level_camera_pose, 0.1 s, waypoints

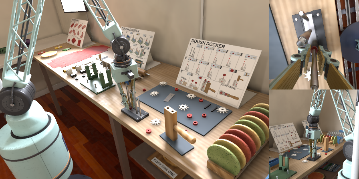R -106 623 931, 0 100 0, -94 0 -34, 20. Camera 672, -6 50 87, 99 13 0
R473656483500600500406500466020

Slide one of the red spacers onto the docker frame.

R473658483500600500406500467034
